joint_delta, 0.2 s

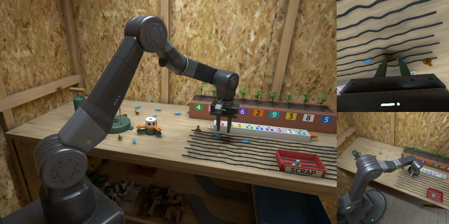R joints 11 48 62 2 63 -29, 675 -176 919, 12 1 -99, -29 96 -2, 32. Torso joints 412. Base. Camera -111 -554 1341, 69 62 -38, 67 -74 0

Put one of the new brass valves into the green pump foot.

R440502498490533520500 B500500500
